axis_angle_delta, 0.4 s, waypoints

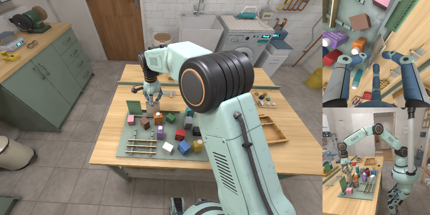R 513 285 147, -4 -1 -100, 100 0 -4, 32, tips 0 -24 146, 21 12 146, -21 12 147. Base. Camera 47 214 683, 62 3 -78, 5 -100 0

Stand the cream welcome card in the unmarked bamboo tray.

position: 0.0 0.0 -0.6; gripper: 3.2; thumb: 0.0 0.0 0.0; index: 0.0 0.0 0.0; middle: 0.0 0.0 -0.1
base: 0.0 0.0 0.0
